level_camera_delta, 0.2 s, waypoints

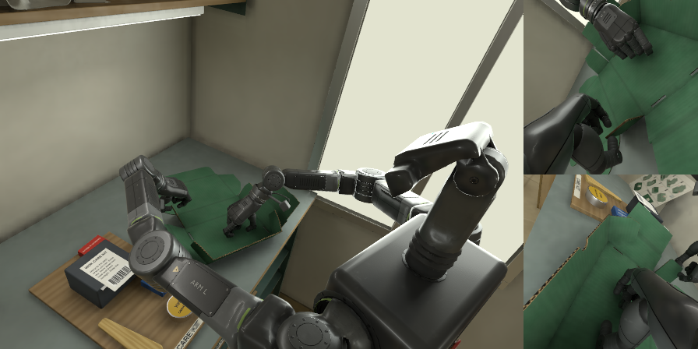R 36 772 724, -1 100 1, -85 0 -53, 28, tips 16 17 107, 16 77 107, 6 43 74, -10 40 66, -22 39 60. L -182 716 754, -12 98 17, -83 0 -56, 7, tips 17 -31 106, 18 -62 108, 6 -43 74, -10 -40 66, -21 -39 60. Base. Camera 1621, 8 58 81, 99 -14 0

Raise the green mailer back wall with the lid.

R502511500499500499502t500498501i500500502m501501500r500499500l500500500 L506501504500500500496t500498500i501505500m500500500r500499499l499500500 B500500500
